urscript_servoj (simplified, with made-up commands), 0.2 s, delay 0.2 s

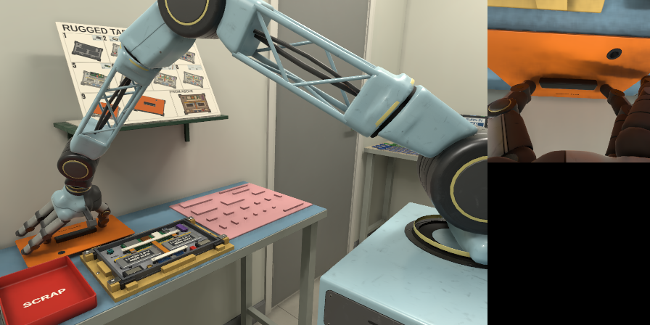R joints -25 54 -5 83 -34 18 -32, 928 265 40, 52 -5 -85, 9 100 0, 124, tips 0 -75 176, 30 124 157, 0 72 179, -30 124 158. Torso joints 478. Base. Camera -9 570 461, 66 -71 -25, -73 -68 0
servoj([-0.4288, 0.9354, -0.0952, 1.4514, -0.5966, 0.3103, -0.5600])
rq_move(48)
set_thumb([0.000, -0.075, 0.176])
set_index([0.030, 0.124, 0.157])
set_middle([0.000, 0.072, 0.179])
set_ring([-0.030, 0.124, 0.158])
set_torso([0.478])
set_base([0.000, 0.000, 0.0000])

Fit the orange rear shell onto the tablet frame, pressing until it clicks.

servoj([-0.4282, 0.9436, -0.0968, 1.4454, -0.5974, 0.3061, -0.5594])
rq_move(65)
set_thumb([0.000, -0.068, 0.176])
set_index([0.030, 0.125, 0.157])
set_middle([0.000, 0.066, 0.178])
set_ring([-0.030, 0.125, 0.157])
set_base([0.000, 0.000, -0.0002])
